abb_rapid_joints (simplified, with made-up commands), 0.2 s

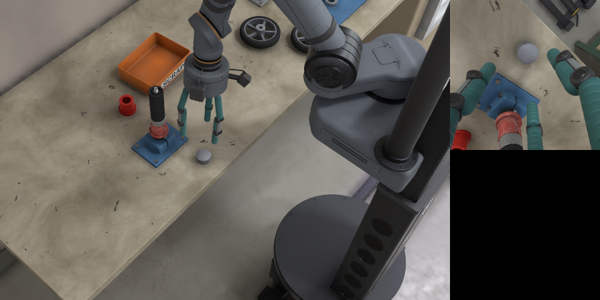R joints -57 32 30 136 32 20 -100, 361 291 882, -8 16 -98, -99 10 10, 76. Torso joints 783. Base. Camera -221 959 2064, 35 -46 -82, -76 -65 4
MoveAbsJ [-57.2,32.4,30.3,135.9,31.7,20.2,-99.8], v10, fine, tool0;
g_MoveTo 76.2;
Set_torso [782.7];
Set_base [0.0,0.0,0.0];

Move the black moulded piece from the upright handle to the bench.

MoveAbsJ [-52.4,36.9,28.6,135.1,38.2,32.2,-111.0], v150, fine, tool0;
